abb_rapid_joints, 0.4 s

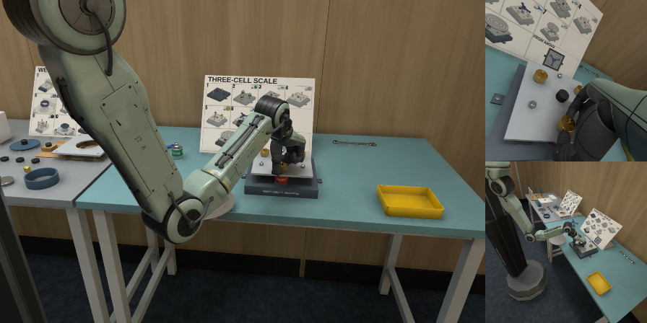R joints -17 13 107 6 -81 -8, 616 205 918, 4 2 -100, 89 44 4, 12, tips 23 33 128, 24 77 130, 8 52 86, -14 48 76. Torso joints 675. Base. Camera 19 -536 1405, 47 77 -44, 86 -52 0
MoveAbsJ [-16.7,13.4,107.0,6.3,-81.4,-8.4], vmax, fine, tool0;
g_MoveTo 12.4;
Set_thumb [22.9,33.1,128.0];
Set_index [24.0,76.8,130.1];
Set_middle [7.9,52.4,85.7];
Set_ring [-13.7,48.4,76.2];
Set_torso [674.7];
Set_base [0.0,0.0,0.0];

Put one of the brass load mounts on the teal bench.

MoveAbsJ [-16.7,14.0,108.0,6.3,-82.9,-8.2], vmax, fine, tool0;
g_MoveTo 0.0;
Set_thumb [22.8,39.7,126.2];
Set_index [24.8,67.8,127.2];
Set_middle [8.0,52.4,79.3];
Set_ring [-13.7,49.4,71.3];
